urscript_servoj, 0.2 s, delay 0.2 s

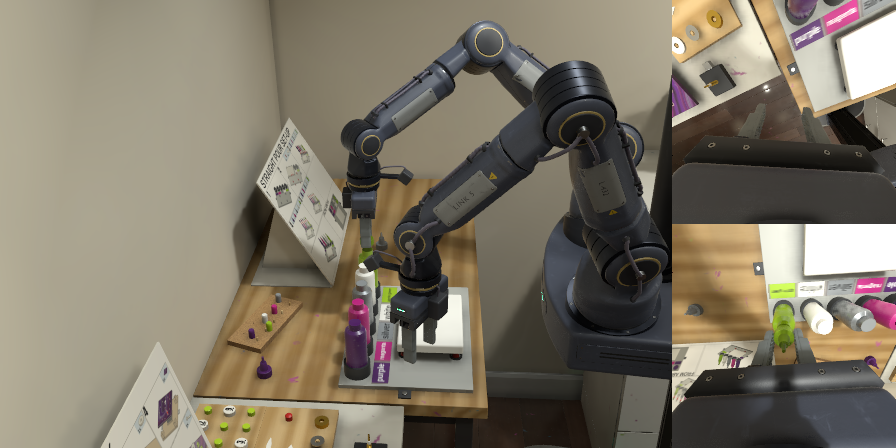R joints -14 55 13 74 -32 64 -149, 545 -22 155, 0 1 -100, -15 99 1, 28. L joints 19 20 5 117 -32 43 -13, 382 310 143, 0 0 -100, -39 -92 0, 52. Torso joints 577. Base. Camera 226 1345 951, 24 -85 -48, -97 -24 -6
servoj([-0.2435, 0.9586, 0.2322, 1.2880, -0.5668, 1.1228, -2.5975]) # right
rq_move(190) # right
servoj([0.3257, 0.3461, 0.0918, 2.0368, -0.5632, 0.7511, -0.2258]) # left
rq_move(133) # left
set_torso([0.577])
set_base([0.000, 0.000, 0.0000])

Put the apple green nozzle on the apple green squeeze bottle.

servoj([-0.2412, 0.9839, 0.2125, 1.3062, -0.5702, 1.0769, -2.5411]) # right
rq_move(255) # right
set_base([0.000, 0.000, -0.0001])
